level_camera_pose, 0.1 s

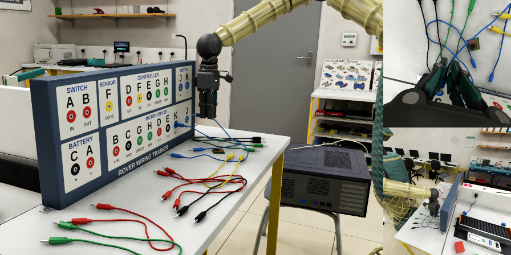R 61 271 1237, 1 100 -1, -44 0 -90, 12. Camera 1233, 0 25 97, 100 -1 0
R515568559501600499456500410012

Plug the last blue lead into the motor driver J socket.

R514572560500600499455499411000
